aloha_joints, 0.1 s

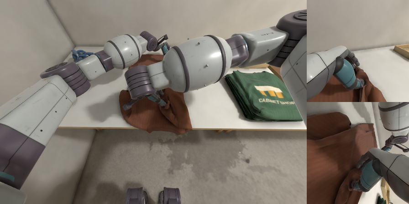R joints 124 26 -105 129 52 -105 72, 566 -39 47, 1 -57 -82, 94 28 -19, 53, tips 21 21 153, 30 95 155, 6 95 155. L joints 103 18 -75 66 62 -38 57, 980 -121 38, 2 -58 -82, -99 7 -7, 52, tips 21 -22 153, 30 -94 154, 6 -94 154. Torso joints 354. Base. Head 0 55. Camera 232 0 492, 57 0 -82, 0 -100 0
[1.803, 0.309, -1.315, 1.147, 1.074, -0.661, 0.988, 0.44, 0.021, -0.022, 0.153, 0.030, -0.094, 0.154, 0.006, -0.094, 0.154, 2.160, 0.450, -1.827, 2.251, 0.902, -1.830, 1.263, 0.45, 0.021, 0.021, 0.153, 0.030, 0.095, 0.155, 0.006, 0.095, 0.155, 0.354, 0.000, 0.000, 0.000, 0.001, 0.959]

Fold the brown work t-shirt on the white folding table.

[1.803, 0.310, -1.314, 1.148, 1.074, -0.661, 0.988, 0.44, 0.022, -0.021, 0.153, 0.030, -0.095, 0.154, 0.006, -0.094, 0.154, 2.162, 0.447, -1.829, 2.250, 0.905, -1.829, 1.265, 0.45, 0.021, 0.021, 0.153, 0.029, 0.095, 0.155, 0.005, 0.095, 0.154, 0.354, 0.000, 0.000, 0.000, 0.001, 0.959]
